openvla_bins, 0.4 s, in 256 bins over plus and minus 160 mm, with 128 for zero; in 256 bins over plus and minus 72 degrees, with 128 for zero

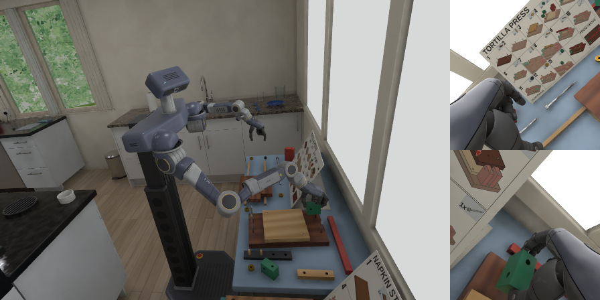R 408 252 1161, 13 90 41, 99 -9 -12, 57, tips 16 11 124, 24 83 125, 6 82 125, -10 43 56, -22 41 51. L 207 -69 1564, 13 89 43, -94 -2 34, 43, tips 15 -7 125, 15 -87 125, 6 -43 74, -10 -40 66, -22 -39 59. Base. Camera 887, -13 -89 -43

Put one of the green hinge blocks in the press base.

131 149 138 127 128 128 112 127 124 129 128 130 129 129 130 128 128 128 128 128 128 128 128 128 128 128 128 128 115 128 128 128 128 128 128 128 128 128 128 128 128 128 128 128 128 128 128
